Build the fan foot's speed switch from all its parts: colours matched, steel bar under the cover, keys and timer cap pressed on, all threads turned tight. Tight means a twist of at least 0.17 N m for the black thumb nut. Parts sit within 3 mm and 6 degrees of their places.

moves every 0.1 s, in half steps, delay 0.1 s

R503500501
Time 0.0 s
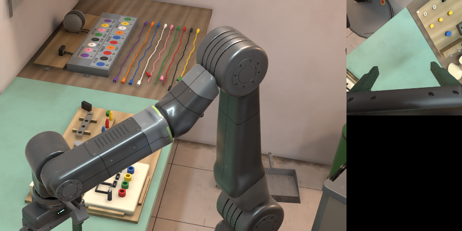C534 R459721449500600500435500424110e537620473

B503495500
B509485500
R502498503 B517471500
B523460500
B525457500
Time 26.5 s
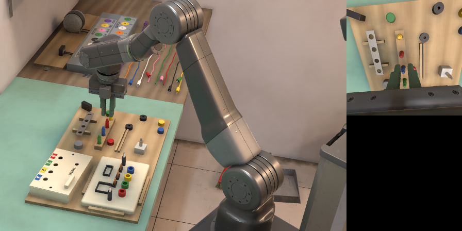C534 R470756622500600500598500482015e515643562

R498504505
hold
hold
R501498497501500502509
hold
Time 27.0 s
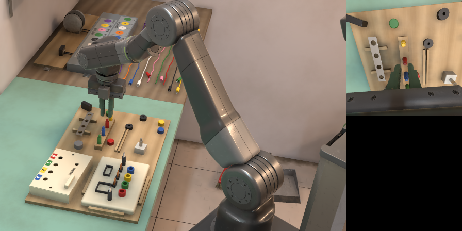C534 R469759625500600500598500482015e513646564

R502498499500500500500
hold
R502502499
R503522498
R504542500
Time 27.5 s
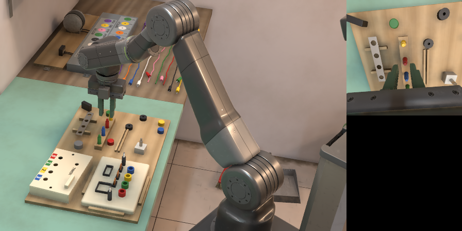C534 R469759625500600500598500482024e513646564

R504548500
R503542501
R502524499
hold
hold
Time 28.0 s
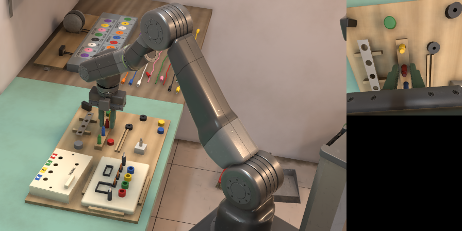C534 R470769625500600500598500482024e510650567

hold
R500498500500500500476
hold
hold
hold
hold
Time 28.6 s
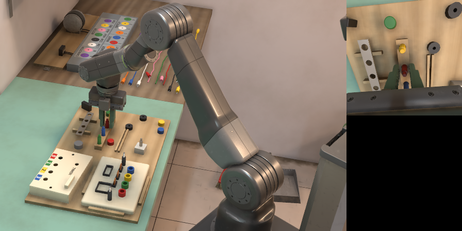C534 R469769625500600500598500482011e510650567

hold
R502494499
R502476499
R501452497
R503432496
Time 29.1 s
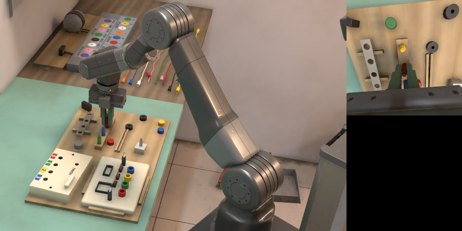C534 R470764625500600500598500482011e512648566

R503424489
R508438461
R515458428
R520476404
R523488393
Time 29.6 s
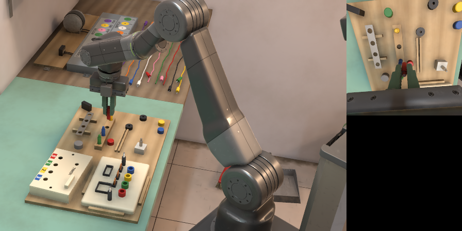C534 R472751614500600500598500482011e518639557

R525494390
R524494388
R524494388
R524496388
R524496391
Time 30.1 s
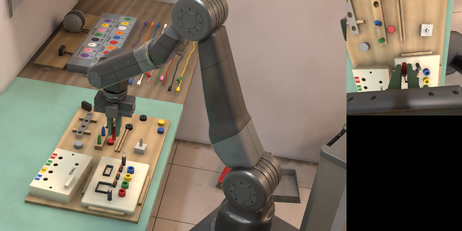C534 R478749584500600501598500482011e527628539

R524496391
R525496390
R524498391
R523514398
R519530411
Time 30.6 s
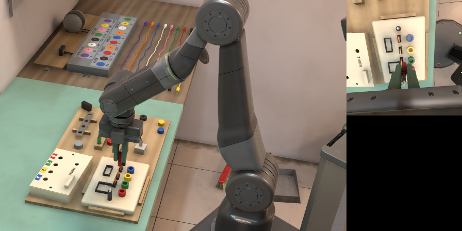C534 R485749554500600501598500482011e537621524

R511540446
R504542479
R503528496
R500508500
hold
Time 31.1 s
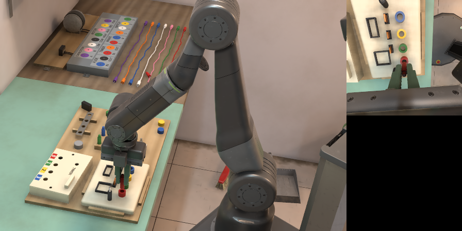C534 R487758544500600500598500482011e533622520

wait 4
R503500501
hold
hold
hold
R500508500
R501514502
R501518502
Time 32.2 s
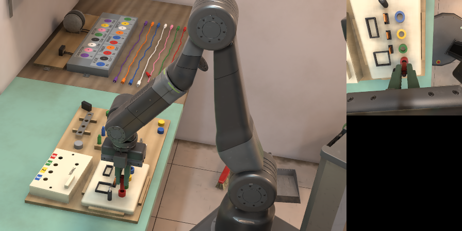C534 R487759544500600500598500482011e532623521

R503520501
R502522499
R500520500
R500512500
hold
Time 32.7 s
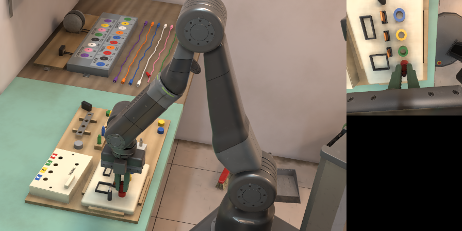C534 R487764544500600500598500482011e527625522

hold
R502502499500500500514
hold
hold
hold
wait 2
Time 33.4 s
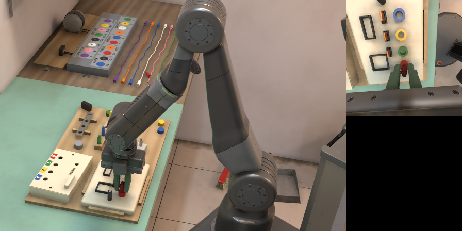C534 R487765544500600500598500482025e526625522

R501486502
R501466502
R500440504
R498416508
R492420530
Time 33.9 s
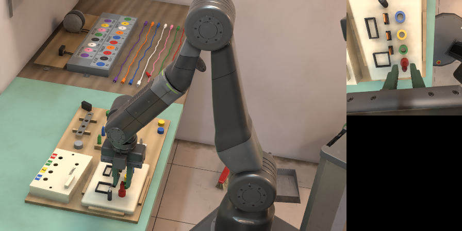C534 R487758545500600500598500482025e533622521

R481448561
R471482583
R466508595
R464522600
R466528599
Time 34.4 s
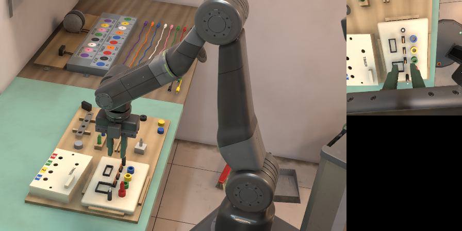C534 R481747561500600500598500482025e535622526

R466528599
R466528599
R466528599
R467526596
R472522582
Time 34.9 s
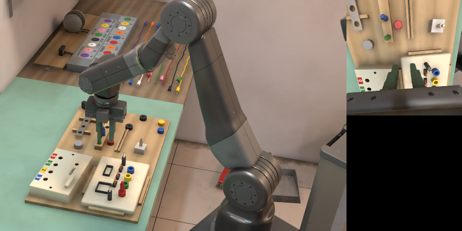C534 R470755592500600499598499482025e517635546

R480516559
R490510535
R496504514
hold
hold
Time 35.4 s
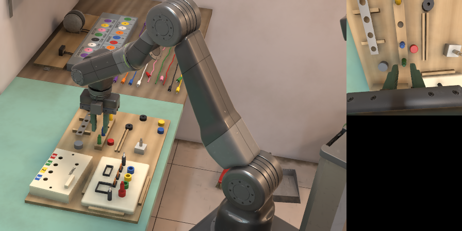C534 R466759603500600500598500482025e513639552

hold
R502498499
hold
R502496499
hold
hold
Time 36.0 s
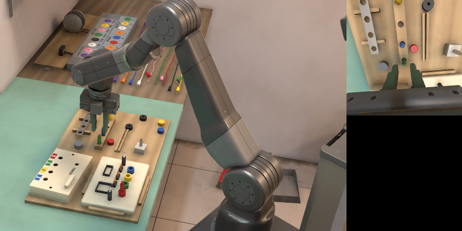C534 R466758603500600500598500482025e513639552

hold
R501522497
R501546497
R502552499
R502542499
R502522499
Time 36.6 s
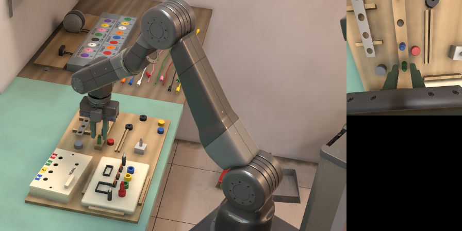C534 R466766603500600500598500482025e510643554

hold
R502498499
hold
R502498499500500500476
hold
hold
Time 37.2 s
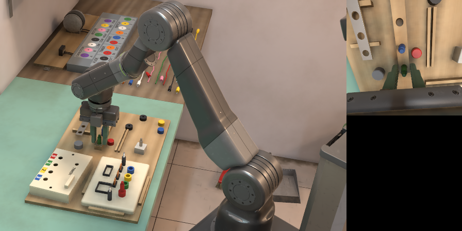C534 R466769603500600500598500482025e508644555

hold
R502496499
R502476499
R503452496
R507426484
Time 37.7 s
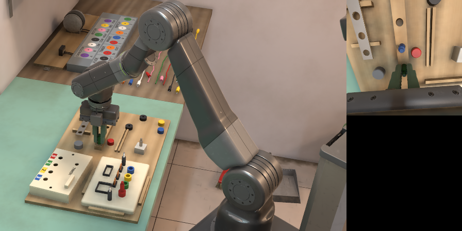C534 R466767603500600500598500482011e509643554

R513416470
R527434441
R540466416
R546490401
R546502399
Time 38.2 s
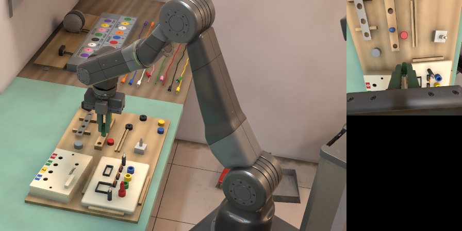C534 R471751591500600500598500482011e521631543

R546508399
R546510399
R547514400
R544518407
R533522429
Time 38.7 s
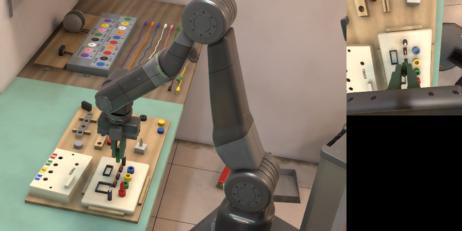C534 R484753563500600500598500482011e532624528

R521522456
R510516481
hold
hold
hold
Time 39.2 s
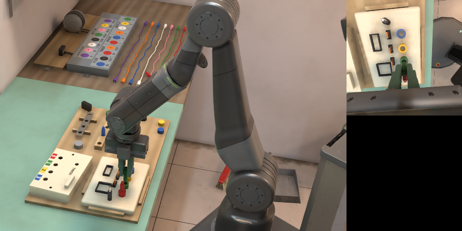C534 R489758552500600500598500482011e533623524

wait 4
R500500500
hold
hold
hold
R503506501
R503514501
R503518501
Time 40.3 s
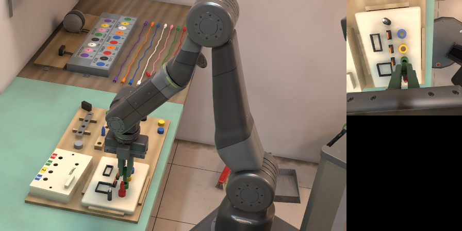C534 R489759552500600500598500482011e532623525

R502520499
R502522499
R503522501
R503512501
hold
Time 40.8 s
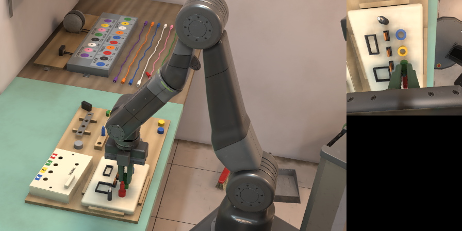C534 R489764553500600500598500482011e526625526

R500502500
hold
R502502499500500500514
hold
hold
R500500500
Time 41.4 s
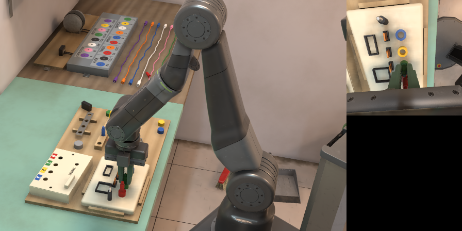C534 R489765552500600500598500482021e526626526

R500494500
R503476501
R503454501
R501434502
R499426507
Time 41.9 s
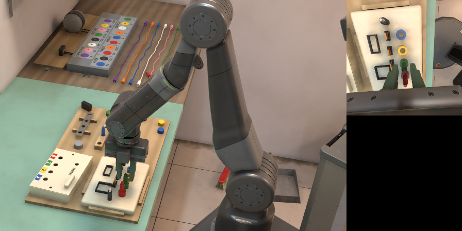C534 R489760553500600500598500482025e531623525

R493444533
R488468564
R482490590
R481502605
R481510609
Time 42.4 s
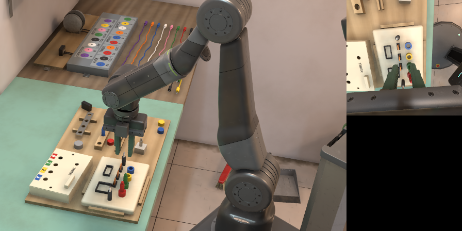C534 R486748568500600500598500482025e535623531

R480512607
R480512607
R480510607
R482510606
R482510606
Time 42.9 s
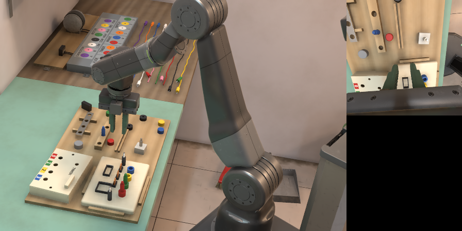C534 R480750595500600499598499482025e526630545

R482510606
R481512605
R481514605
R481518598
R485522572
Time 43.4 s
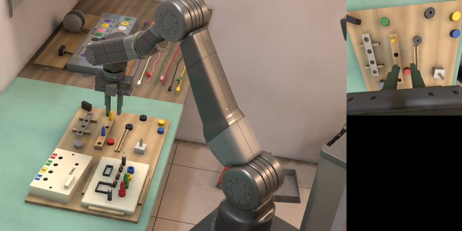C534 R474754625501600499598499482025e517642563

R492524543
R497514520
hold
hold
hold
